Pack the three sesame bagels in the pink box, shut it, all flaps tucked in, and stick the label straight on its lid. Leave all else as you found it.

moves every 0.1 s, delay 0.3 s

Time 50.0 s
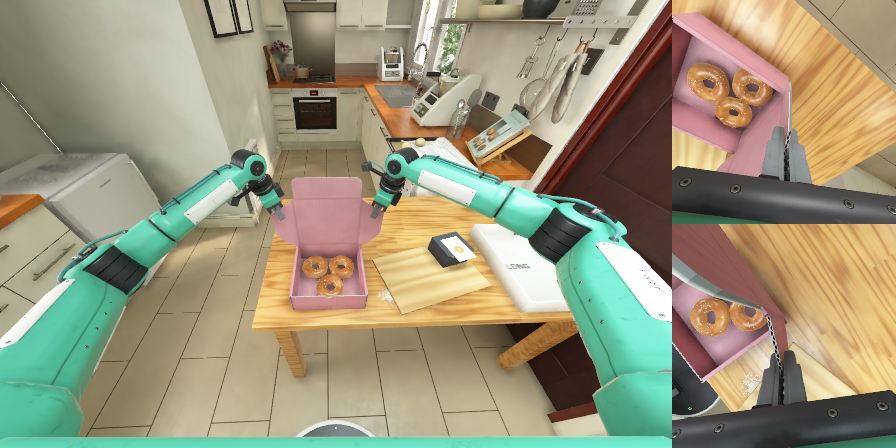C542 R530627395477596513545498590002e606575319 L453626394523596515450498587002e386594313 E500542

R494499492501519501500 L507500492500481500500
R493499492501519501500 L508500493500481500500
R493499493501520501500 L508499493500481500500
R492499493501519501500 L509499493500481500500
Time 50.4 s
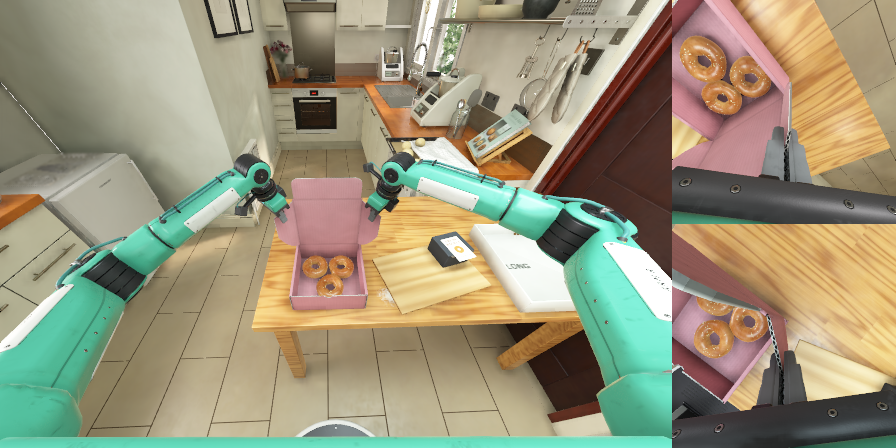C542 R528627392481596521568498573002e608574318 L455626391518596522427498569002e385597311 E500542

R492499493501519501500 L509500494500481500500
R491500494501519501500e492499504 L509500494500481500500
R491499495501519501500 L509499495500481500500
R491499495501519501500 L509499495500481500500
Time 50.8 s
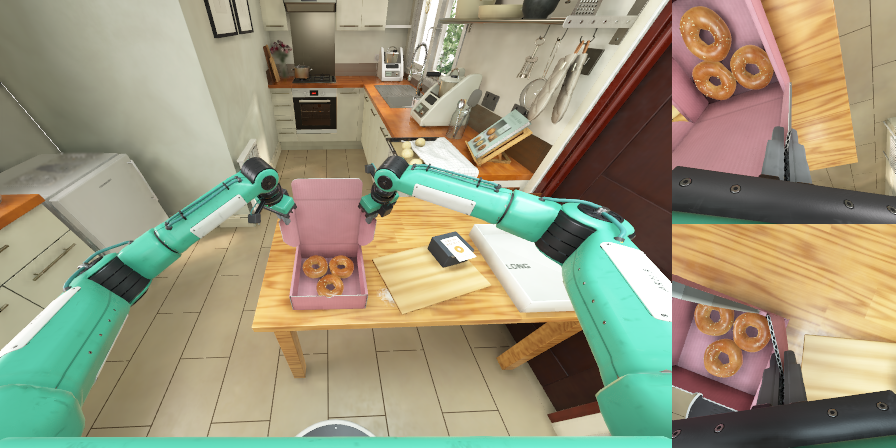C542 R526627389487596526586498550002e608574319 L458626388512595527411498545002e386599311 E500542

R491500494502518501500 L510500494501481500500
R491501493504518501500 L510501493503482499500
R491502489506517502500 L510503490505483499500
R491504486508516502500 L509504486508484499500
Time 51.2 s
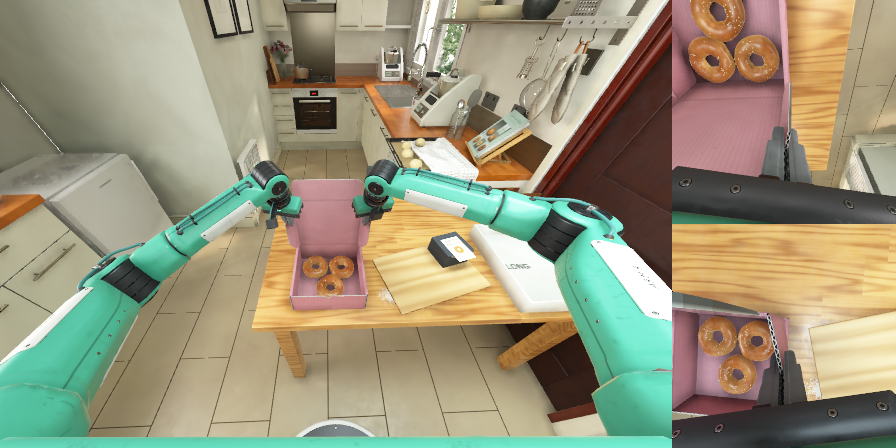C542 R522627388494595530597499524002e605574320 L461627387505595531402499518002e390601312 E500542

R493506483511513502500 L508507483511487499500
R494509481513509502500e503509497 L507509482513490500500
R497512479515504502500 L505512479515495501500
R498515477517501501500 L503515477517499502500e485515481
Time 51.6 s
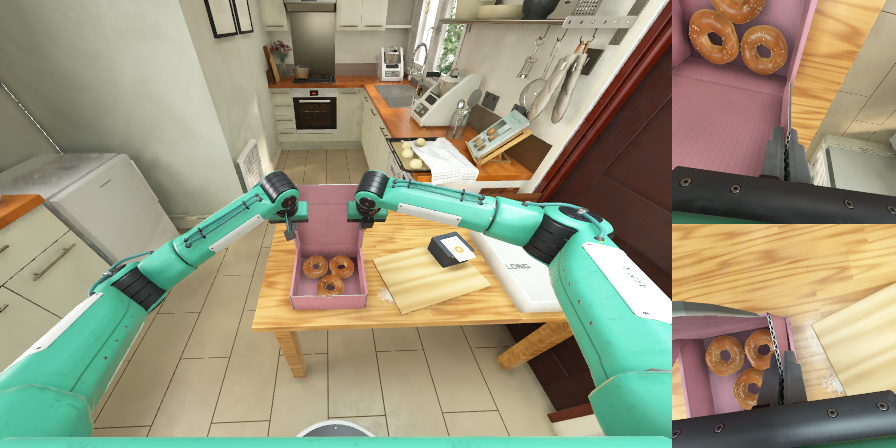C542 R519629383501590543600501496002e604577320 L465629382498590543401502490002e392608310 E500542

R499517475519499500500 L502518476518502502500e483515478
R499519476519498500500 L502519477518502503500e486516478
R499520478519497500500 L502521478519501503500
R499522479519498500500 L502523480519501503500
